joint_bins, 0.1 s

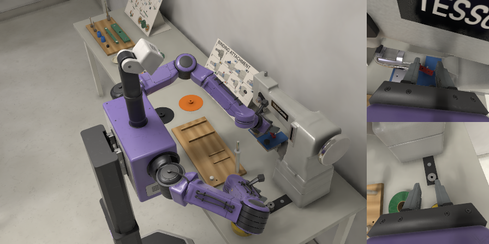R joints 96 59 42 129 -5 64 86, 454 -225 117, 64 3 -77, 4 -100 0, 34. L joints 100 8 64 84 28 76 78, 641 -13 259, 75 5 -66, 8 -100 1, 39. Torso joints 826. Base. Camera -204 -1096 1627, 26 67 -70, 91 -42 -6

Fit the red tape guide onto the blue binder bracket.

128 128 128 128 128 128 128 93 128 128 128 127 128 128 128 3 128 128 128 128
